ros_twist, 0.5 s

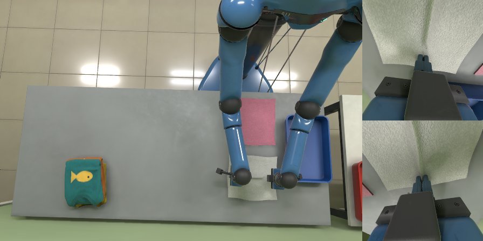R 617 -145 18, 0 0 -100, 100 -7 0, 6. L 633 50 18, 0 0 -100, -100 7 0, 4. Base. Camera 580 -413 1452, -17 1 -99, 0 100 1

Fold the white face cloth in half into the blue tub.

right_twist: {linear: {x: -0.001, y: 0.001, z: 0.054}, angular: {x: -0.02, y: -0.09, z: 0.00}}
right_gripper: {position: 0.001}
left_twist: {linear: {x: -0.002, y: 0.001, z: 0.056}, angular: {x: -0.01, y: -0.09, z: 0.00}}
left_gripper: {position: 0.002}
cmd_vel: {linear: {x: 0.000, y: 0.000}, angular: {z: 0.000}}
